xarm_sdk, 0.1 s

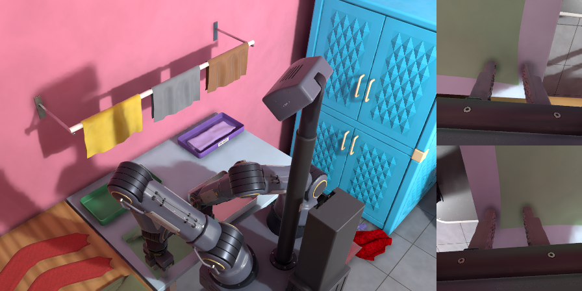R 282 77 16, -1 0 -100, 100 2 -1, 35. L 281 281 15, 0 0 -100, -100 -2 0, 35. Base. Camera -489 762 1351, 55 -53 -65, -69 -73 2
right.set_servo_cartesian([281.8, 77.3, 15.7, -179.7, 0.1, 91.4])
right.set_gripper_position(269)
left.set_servo_cartesian([280.7, 281.2, 15.1, 179.8, 0.0, -88.9])
left.set_gripper_position(268)
base.move(0.0, 0.0, 0.0)

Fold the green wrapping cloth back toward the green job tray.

right.set_servo_cartesian([281.5, 77.4, 14.0, -179.7, 0.1, 91.4])
left.set_servo_cartesian([281.3, 282.0, 13.7, 179.9, 0.1, -88.8])
base.move(0.0, 0.1, 0.0)
